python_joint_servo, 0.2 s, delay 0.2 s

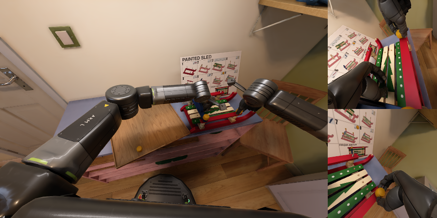R joints 64 65 -65 116 42 -99 94, 457 -372 134, 0 0 -100, 64 -77 0, 20, tips 14 29 124, 25 64 126, 6 64 125, -10 43 56, -22 41 51. L joints 80 -8 -92 65 57 -54 38, 498 -213 79, 0 0 -100, -71 70 0, 16, tips 14 -32 124, 24 -62 125, 6 -62 125, -10 -40 66, -21 -39 60. Torso joints 294. Base. Head 3 49. Camera 86 2 579, 63 4 -78, 5 -100 0
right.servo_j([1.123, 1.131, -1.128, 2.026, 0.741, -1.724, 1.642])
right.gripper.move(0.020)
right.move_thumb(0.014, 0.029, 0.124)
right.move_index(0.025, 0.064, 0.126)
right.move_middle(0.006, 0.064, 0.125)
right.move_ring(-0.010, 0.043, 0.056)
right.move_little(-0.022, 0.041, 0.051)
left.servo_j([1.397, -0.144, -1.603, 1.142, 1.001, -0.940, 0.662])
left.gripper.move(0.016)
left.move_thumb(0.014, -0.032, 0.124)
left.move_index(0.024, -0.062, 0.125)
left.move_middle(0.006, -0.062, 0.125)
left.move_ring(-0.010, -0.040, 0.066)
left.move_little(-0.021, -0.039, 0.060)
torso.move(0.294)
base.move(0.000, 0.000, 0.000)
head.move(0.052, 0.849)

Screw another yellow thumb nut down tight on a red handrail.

right.servo_j([1.117, 1.173, -1.122, 2.034, 0.758, -1.630, 1.531])
right.gripper.move(0.023)
right.move_thumb(0.014, 0.028, 0.124)
right.move_index(0.025, 0.065, 0.126)
right.move_middle(0.006, 0.065, 0.125)
right.move_ring(-0.010, 0.043, 0.055)
right.move_little(-0.021, 0.041, 0.051)
left.servo_j([1.371, -0.136, -1.624, 1.146, 0.972, -0.918, 0.680])
left.gripper.move(0.029)
left.move_thumb(0.017, -0.019, 0.126)
left.move_index(0.024, -0.062, 0.126)
left.move_middle(0.007, -0.063, 0.125)
left.move_ring(-0.010, -0.040, 0.065)
left.move_little(-0.021, -0.039, 0.059)
